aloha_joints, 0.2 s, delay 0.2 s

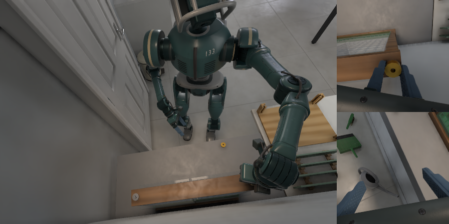R joints -27 18 -18 122 -145 51 -90, 293 -73 46, 42 60 -68, 83 5 56, 110. L joints 107 23 -91 45 -83 105 -160, 606 238 435, 0 0 -100, 5 100 0, 29. Torso joints 486. Base. Camera 709 75 1076, -44 -22 -87, -18 97 -16
[1.862, 0.401, -1.587, 0.782, -1.449, 1.830, -2.794, 0.27, -0.479, 0.315, -0.315, 2.122, -2.525, 0.882, -1.578, 1.00, 0.486, 0.000, 0.000, 0.000]

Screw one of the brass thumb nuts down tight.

[1.879, 0.403, -1.630, 0.787, -1.413, 1.815, -2.138, 0.40, -0.479, 0.315, -0.315, 2.123, -2.524, 0.883, -1.578, 1.00, 0.485, 0.000, 0.000, 0.000]
